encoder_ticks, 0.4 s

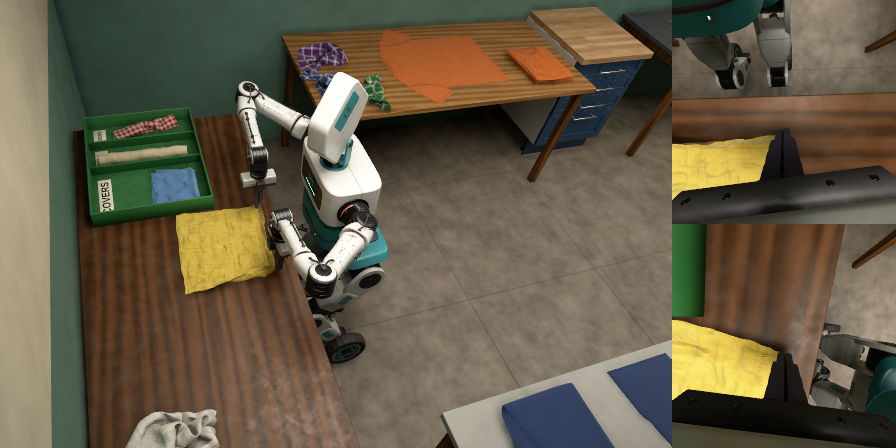R joints 109 47 -106 137 97 -79 -1, 295 -160 41, 0 0 -100, -100 1 0, 2. L joints 106 46 -103 136 97 -81 94, 300 154 43, -1 0 -100, -10 100 0, 1. Torso joints 260. Base. Camera 690 1252 1606, -32 -59 -74, -93 34 12
3285,2583,843,3611,3155,1144,2033,2,3256,2570,878,3594,3156,1124,3116,1,260,0,0,2048

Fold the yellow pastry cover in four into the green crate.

3273,2584,839,3595,3165,1146,2014,0,3245,2568,873,3581,3161,1125,3103,0,260,0,0,2048
